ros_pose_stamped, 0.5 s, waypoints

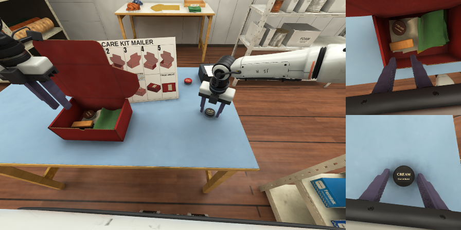R 565 -158 20, 14 -6 -99, -39 -92 0, 68. L 439 420 167, 0 0 -100, 3 -100 0, 35. Base. Head 3 50. Camera 147 4 492, 64 3 -77, 5 -100 0
right_pose: {position: {x: 0.5648, y: -0.1576, z: 0.0204}, orientation: {x: 0.977, y: -0.199, z: 0.076, w: 0.016}}
right_gripper: {position: 0.0675}
left_pose: {position: {x: 0.4386, y: 0.4201, z: 0.1673}, orientation: {x: -1.000, y: -0.016, z: 0.000, w: 0.000}}
left_gripper: {position: 0.0354}
base: {forward: 0.0000, left: 0.0000, turn_left: 0.000}
head: {pan: 0.052, tilt: 0.881}

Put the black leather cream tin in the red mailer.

right_pose: {position: {x: 0.5658, y: -0.1585, z: 0.0174}, orientation: {x: 0.977, y: -0.199, z: 0.076, w: 0.016}}
right_gripper: {position: 0.0565}
left_pose: {position: {x: 0.4386, y: 0.4202, z: 0.1673}, orientation: {x: -1.000, y: -0.016, z: 0.000, w: 0.000}}
head: {pan: 0.054, tilt: 0.881}
